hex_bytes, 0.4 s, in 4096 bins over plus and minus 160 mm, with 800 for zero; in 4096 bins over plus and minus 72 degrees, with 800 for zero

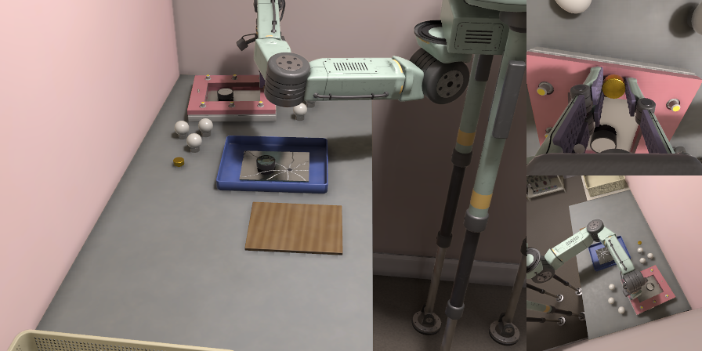R 2 798 1610, 0 100 0, 14 0 -99, 26. Base. Camera 860, -1 57 82, 100 2 0

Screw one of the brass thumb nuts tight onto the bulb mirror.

7FA8027FC8047F7D53CE6800800800
